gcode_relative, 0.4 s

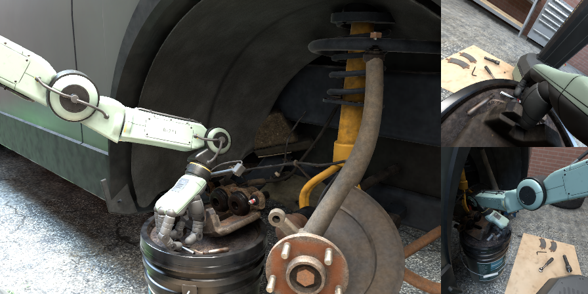R 559 -282 362, -6 -14 -99, -100 3 5, 2, tips 22 41 129, 24 72 131, 8 52 89, -13 48 80. Camera -7 -1012 833, 66 71 -25, 73 -68 1

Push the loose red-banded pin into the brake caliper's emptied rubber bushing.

G91 G1 X1.2 Y-1.2 Z0.7 A-0.2 B-0.3 C-1.1 S0.0
M100 (thumb) 1.3 6.3 -2.3
M100 (index) 1.7 -7.1 -3.0
M100 (middle) 0.0 0.0 -3.1
M100 (ring) 0.0 -0.2 -2.8
